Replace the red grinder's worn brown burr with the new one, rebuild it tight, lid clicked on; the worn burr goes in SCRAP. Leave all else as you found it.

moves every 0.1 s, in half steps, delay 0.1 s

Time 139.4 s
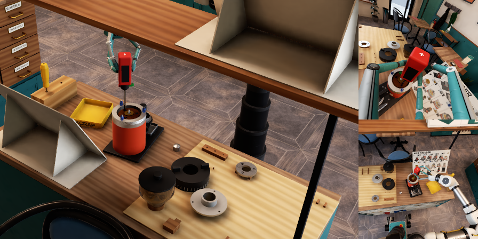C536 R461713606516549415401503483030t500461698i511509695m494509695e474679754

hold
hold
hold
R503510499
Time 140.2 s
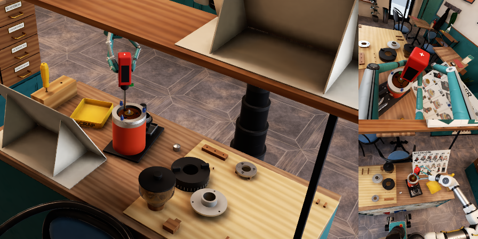C536 R461713606516550415402503483030t500460698i511509695m494509695e474679754

R504494500
R505478498
R513468494
R526462489501500503500
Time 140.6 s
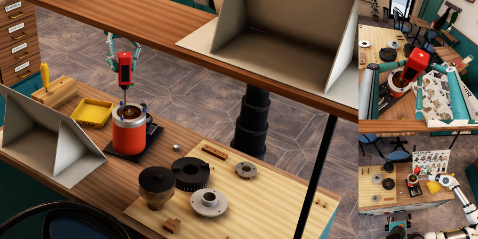C536 R461711606516550415402503483030t500461698i510509695m493509695e473678754

R545468484502500505500
R558478478
R562486474503502503500
R557492476
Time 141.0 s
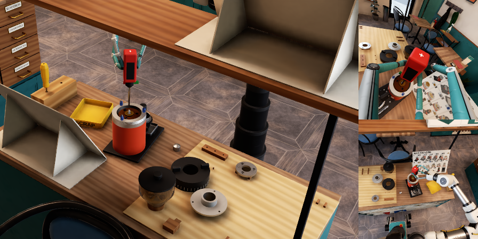C536 R468708603515552416401501483030t500460698i510509695m493509695e472678752

R542494482
R525496493502500501500
hold
hold
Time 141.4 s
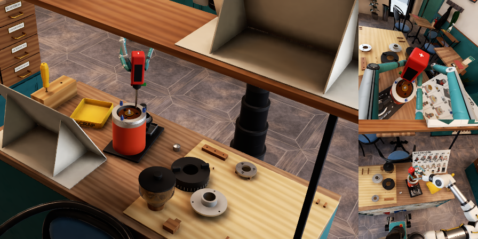C536 R473708601514553416401501484030t500460698i510509695m493509695e471678750

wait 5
R506496500
R508496501
R510498502
R510502502
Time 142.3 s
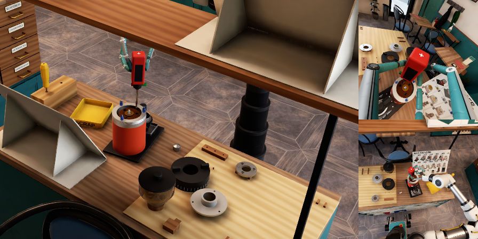C536 R473708601514553416401501484030t500460698i510509695m493509695e471678750

R507506503
R506508502
R504510502
R504510500
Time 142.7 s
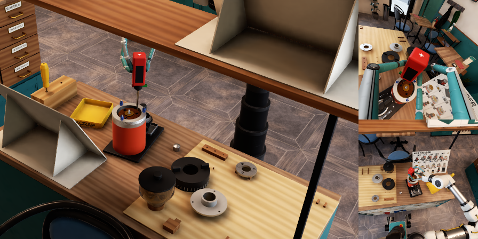C536 R474709601514553416401501484030t500460698i510509695m493509695e471678750

R504510500
R504508500
R504508500
R504508502
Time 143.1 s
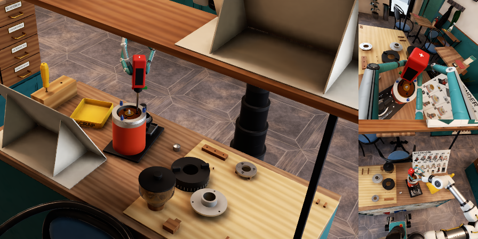C536 R474712601514553416401501484030t500460698i510509695m493509695e471678750

R504510502
R504510502
R504508500
R504496500
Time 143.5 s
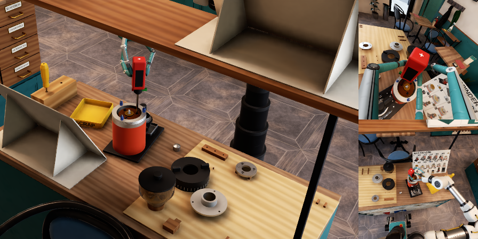C536 R473713601514552416401501484030t500460698i510509695m493509695e471678750

hold
hold
hold
hold
hold
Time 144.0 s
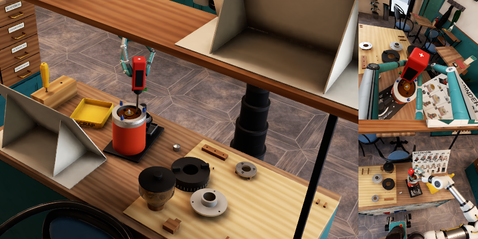C536 R473713601515553416401501484030t500460698i510509695m493509695e471678750

hold
R506498500
R506502500
R504506502
R504508502
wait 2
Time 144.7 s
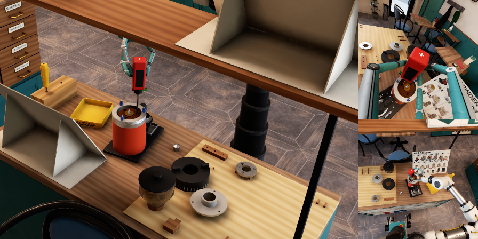C536 R474713601514552416401501484030t500460698i510508695m494509695e471678751

R503508499
R503508499
hold
R504510502
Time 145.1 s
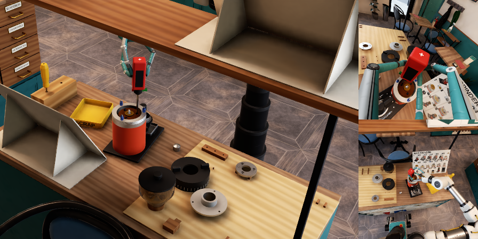C536 R474713601514552416401501484030t500460698i510508695m494509695e471678750

hold
hold
hold
hold
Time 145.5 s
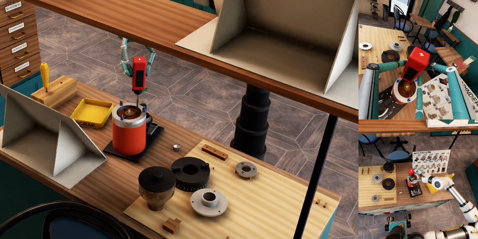C536 R474713601514552416401501484030t500460698i511508695m494509695e471678751

hold
hold
hold
hold
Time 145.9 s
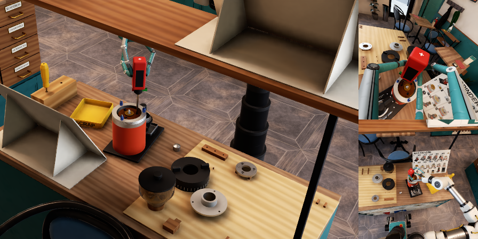C536 R474713601515552416401501484030t500460698i511508695m494509695e471678751

hold
Ri485469487m506469490
hold
hold
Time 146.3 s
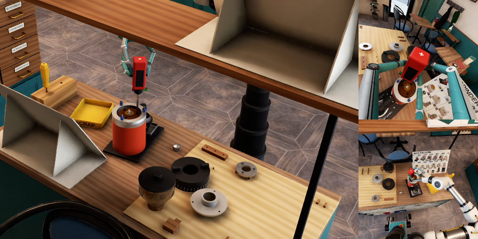C536 R474713601515552416401501484030t500460698i511508695m494509695e471678751

R503510499
hold
hold
hold
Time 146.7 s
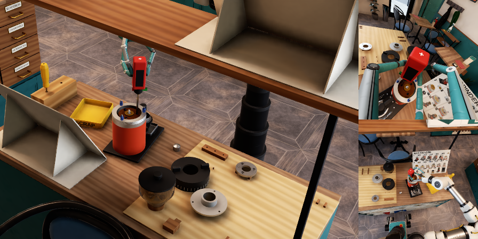C536 R474713601515552416401501484030t500460698i511508695m494509695e471678751

hold
hold
R503510499
hold
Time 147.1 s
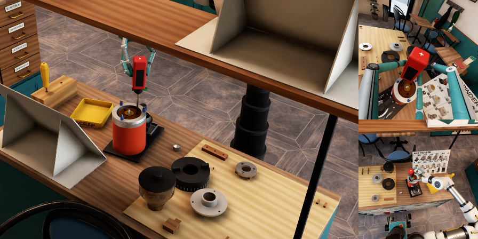C536 R474713601515552416401501484030t500460698i511508695m494509695e471678751

hold
hold
hold
R502510501
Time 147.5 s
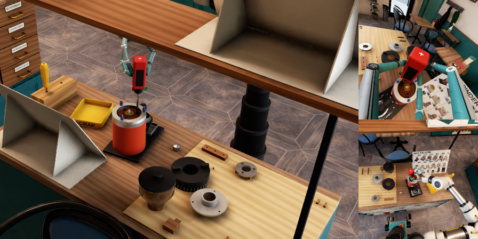C536 R474713601515552416401501484030t500460698i511508695m494509695e471678751

hold
hold
hold
hold
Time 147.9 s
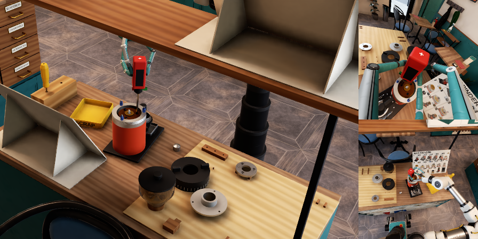C536 R474713601515552416401501484030t500460698i511508695m494509695e471678751

hold
hold
hold
R504510500
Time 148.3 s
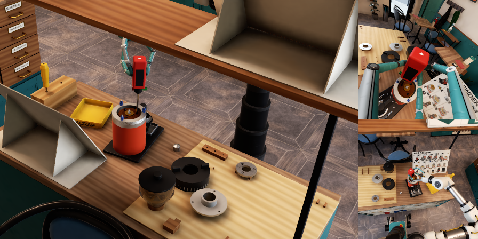C536 R474713601515552416401501484030t500460698i511508695m494509695e471678751

R504504500
R504488500
R499474497
R489464489
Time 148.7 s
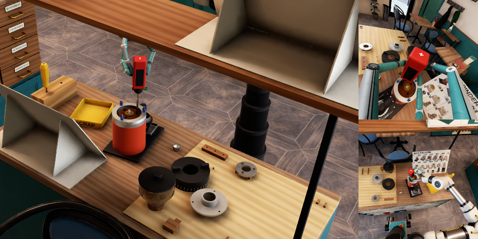C536 R474712601515553416401501484030t500460698i510508695m493509695e471678750

R480462481500498500500
R468472472501498498500
R458484466502498496500
R455492462502498496500
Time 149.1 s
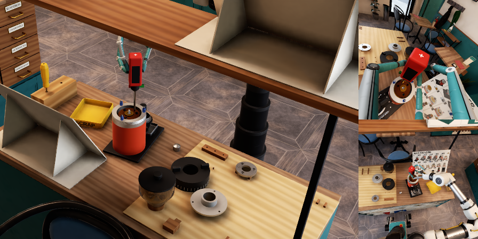C536 R470708599515553417402502483030t500460698i509508695m492508695e470678748

R462494467
hold
R490494492
hold
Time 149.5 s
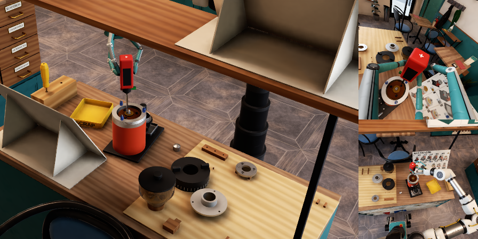C536 R463708594517553417402503482030t500460698i509508695m492509695e466679741

hold
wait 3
Ri487469488m509469489
R504496500
hold
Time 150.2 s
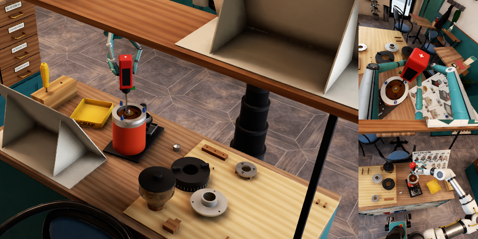C536 R463708594517553417402503482030t500460698i509508695m492508696e466679741

hold
R504496502
R501498503
R500500504
R501502503
R501504503
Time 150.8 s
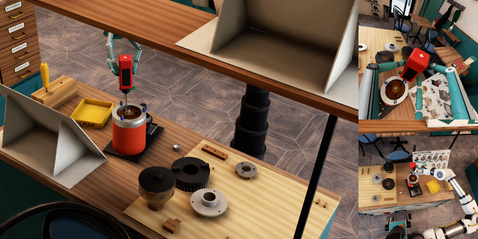C536 R463708594517553417402503482030t500460698i509508695m492508696e466679741

R504506502
R504508502
R504510500
R504510500
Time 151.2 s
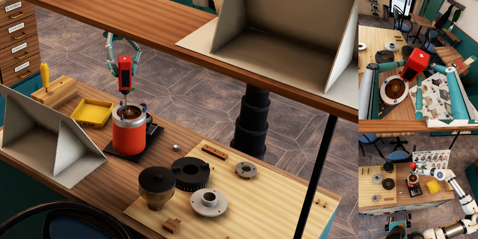C536 R463710594517553417402503482030t500460698i509508695m492508696e466680742

R504510500
R504508502
R506508502
R506508502
